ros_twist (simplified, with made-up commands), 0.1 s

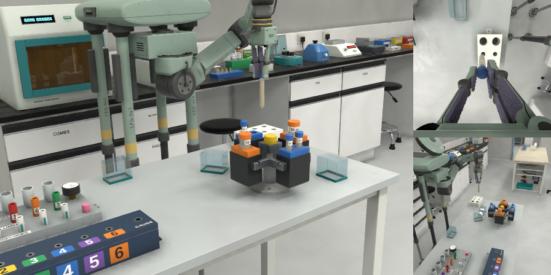R 502 168 1057, -1 0 -100, -100 0 1, 18. Base. Camera 1645 -842 1302, -79 54 -29, 57 82 -4

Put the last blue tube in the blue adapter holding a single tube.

twist: {linear: {x: 0.180, y: -0.188, z: 0.015}, angular: {x: 0.00, y: 0.00, z: 0.00}}
gripper: {position: 0.008}
cmd_vel: {linear: {x: 0.000, y: 0.000}, angular: {z: 0.00}}
